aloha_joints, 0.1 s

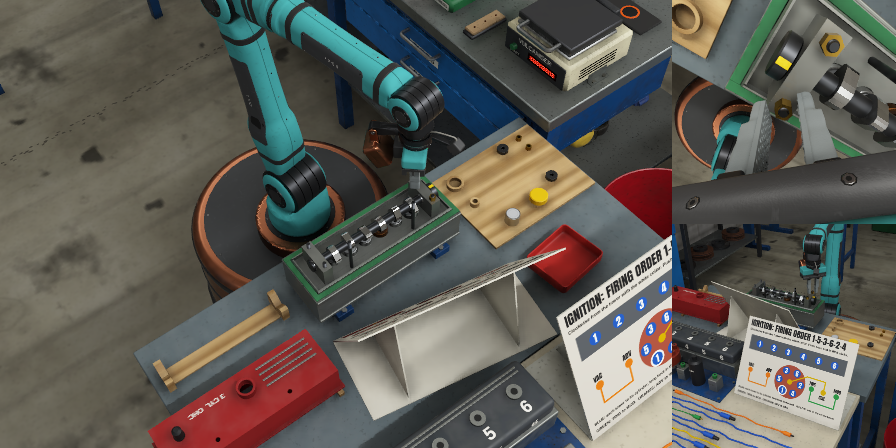R joints -8 -16 109 0 86 144, 491 57 162, 0 0 -100, 68 -73 0, 23. Camera 1324 -681 1553, -49 31 -81, 61 79 -7
[-0.133, -0.275, 1.906, -0.001, 1.507, 2.520, 0.21]

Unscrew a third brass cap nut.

[-0.134, -0.275, 1.906, -0.001, 1.508, 2.612, 0.21]
